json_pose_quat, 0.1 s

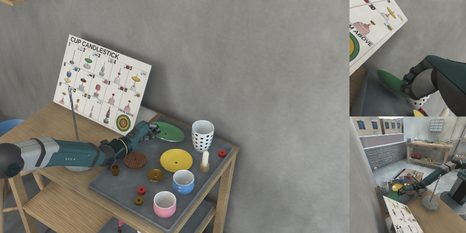R 920 -161 66, 76 -16 -63, 62 -13 77, 0, tips 15 40 123, 22 50 124, 4 52 124. Base. Camera 14 -896 1121, 63 44 -64, 60 -80 3
{"arm": {"position": [0.920, -0.161, 0.066], "rotation": [0.332, 0.700, 0.571, 0.271], "gripper": 0.000, "thumb": [0.015, 0.040, 0.123], "index": [0.022, 0.050, 0.124], "middle": [0.004, 0.052, 0.124]}, "base": [0.000, 0.000, 0.000]}

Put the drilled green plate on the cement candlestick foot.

{"arm": {"position": [0.918, -0.161, 0.072], "rotation": [0.346, 0.694, 0.566, 0.281], "thumb": [0.019, 0.066, 0.110], "index": [0.019, 0.031, 0.114], "middle": [0.005, 0.043, 0.118]}}
